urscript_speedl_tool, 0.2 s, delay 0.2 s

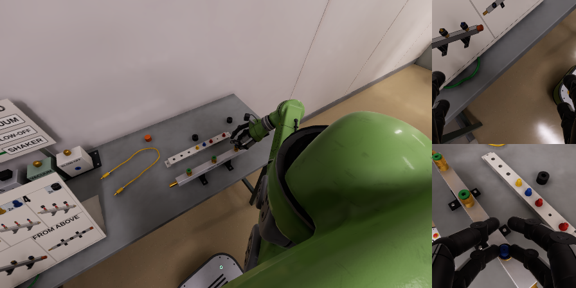R 87 609 494, -69 72 5, 7 0 100, 8, tips 18 -12 147, 18 12 147, -18 12 146, -18 -13 147. L -534 640 -84, -3 79 61, 97 18 -19, 126, tips 18 74 147, 18 -74 147, -18 -74 147, -18 74 147. Base. Head -37 52. Camera 749, 0 79 62, 100 0 0

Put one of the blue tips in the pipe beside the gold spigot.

speedl(in_tool([-0.002, 0.000, 0.001, 0.00, 0.00, 0.00]), a=5) # right
rq_move(238) # right
set_thumb([0.000, 0.000, 0.000]) # right
set_index([0.000, 0.000, 0.000]) # right
set_middle([0.000, 0.000, 0.000]) # right
set_ring([0.000, 0.000, 0.000]) # right
speedl(in_tool([0.000, 0.000, 0.000, 0.00, 0.00, 0.00]), a=5) # left
rq_move(0) # left
set_thumb([0.000, 0.000, 0.000]) # left
set_index([0.000, 0.000, 0.000]) # left
set_middle([0.000, 0.000, 0.000]) # left
set_ring([0.000, 0.000, 0.000]) # left
set_base([0.000, 0.000, 0.00])
set_head([0.00, 0.00])
